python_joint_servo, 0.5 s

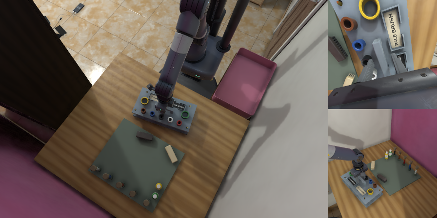R joints -1 31 94 0 54 -95, 479 12 110, 0 0 -100, -99 -11 0, 48. Torso joints 472. Base. Camera 824 168 1116, -31 -14 -94, -44 90 1
arm.servo_j([-0.025, 0.546, 1.648, 0.005, 0.948, -1.660])
arm.gripper.move(0.048)
torso.move(0.472)
base.move(0.000, 0.000, 0.000)

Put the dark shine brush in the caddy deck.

arm.servo_j([-0.007, 0.609, 1.390, 0.004, 1.142, -1.710])
